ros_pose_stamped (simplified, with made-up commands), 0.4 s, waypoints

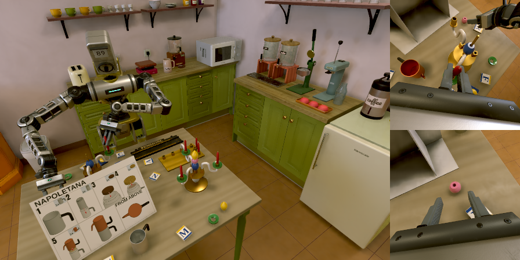R 571 -448 69, 73 -5 -69, -7 -100 0, 56. L 420 -152 207, 43 -53 -73, -77 -64 1, 11. Base. Camera 1516 -182 914, -74 39 -55, 49 87 -3
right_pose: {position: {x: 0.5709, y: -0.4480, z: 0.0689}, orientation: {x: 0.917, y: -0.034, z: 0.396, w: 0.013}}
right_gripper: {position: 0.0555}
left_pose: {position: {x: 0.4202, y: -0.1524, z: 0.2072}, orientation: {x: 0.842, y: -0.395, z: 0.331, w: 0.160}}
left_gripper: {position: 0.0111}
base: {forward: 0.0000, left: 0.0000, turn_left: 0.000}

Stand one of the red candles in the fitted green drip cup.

right_pose: {position: {x: 0.5711, y: -0.4490, z: 0.0685}, orientation: {x: 0.917, y: -0.032, z: 0.396, w: 0.012}}
left_pose: {position: {x: 0.4185, y: -0.1514, z: 0.1972}, orientation: {x: 0.843, y: -0.392, z: 0.331, w: 0.159}}
left_gripper: {position: 0.0004}
